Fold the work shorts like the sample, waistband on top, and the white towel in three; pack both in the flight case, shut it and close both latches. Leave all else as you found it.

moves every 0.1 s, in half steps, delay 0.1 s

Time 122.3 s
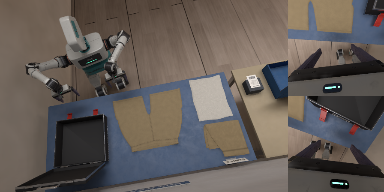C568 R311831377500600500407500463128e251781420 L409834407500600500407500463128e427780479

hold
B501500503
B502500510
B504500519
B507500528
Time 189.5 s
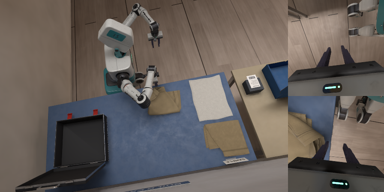C568 R483883431506600507483494598061e464803355 L486865516500600500401500483044e449810580

R500450502e490486499
R500448502e488484501
R500466500e492490501
hold
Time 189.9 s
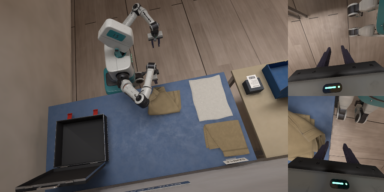C568 R483873432506600507483494598061e461800354 L486865516500600500401500483044e449810580

hold
hold
R503500494498500500495
R508498487498500502490
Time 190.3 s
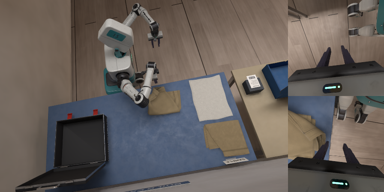C568 R483872431505600506483495598060e461800354 L486865516500600500401500483044e449810580

R512498482499500504500
R514500480499500504494
R513498478499500504500
R515498476497500506493
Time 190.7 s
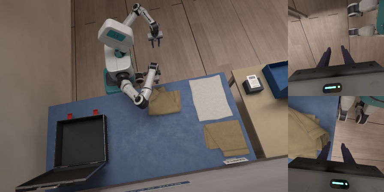C568 R486872427502600505483495598045e460802352 L486865516500600500401500483044e449810580

R517498474497500506500
R517500472497500506491
R516500468495500507500
R518498466495500507490e501516492
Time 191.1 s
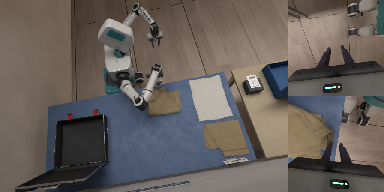C568 R490872420497600503484497599029e460804351 L486865516500600500401500483044e449810580

R518498466497500506500e499516492
R515500462495500509490e497510492
R515500460495500509500
R513500460495500509500
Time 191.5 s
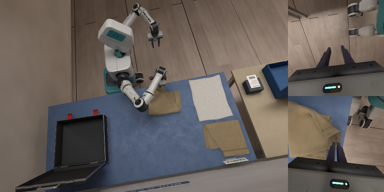C568 R494871411489599500484498599008e459807349 L486865516500600500401500483044e449810580

R511502458495500511500
R511504458495500511492
R511514456495500511500
R508522455497500510500
